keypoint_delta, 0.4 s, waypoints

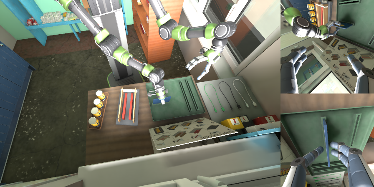R 125 829 369, 19 98 11, -17 -8 98, 18, tips 0 -18 146, 12 16 147, -12 16 147. L 287 595 423, -67 56 -48, 68 73 -9, 109, tips 0 64 146, 12 -62 147, -12 -62 147. Base. Camera 1734, -3 90 44, 100 4 0

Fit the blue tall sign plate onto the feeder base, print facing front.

R500515499498499516504501484t500508500i500491500m500491500 L500500500503503500497497501t500500500i500500500m500500500 B500500500
